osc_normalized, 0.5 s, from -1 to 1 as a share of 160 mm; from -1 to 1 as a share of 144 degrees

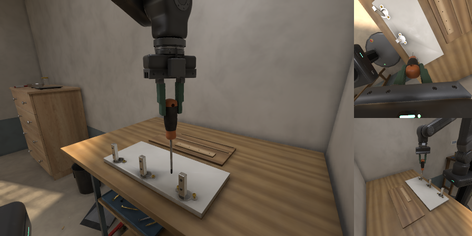R 478 -19 1030, -1 1 -100, 97 -24 -1, 31. Base. Camera 248 -323 1120, 61 74 -28, 77 -64 -1

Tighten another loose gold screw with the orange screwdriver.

[-0.027, -0.174, -0.003, 0.000, -0.002, 0.161, 0.59, 0.000, 0.000, 0.000]
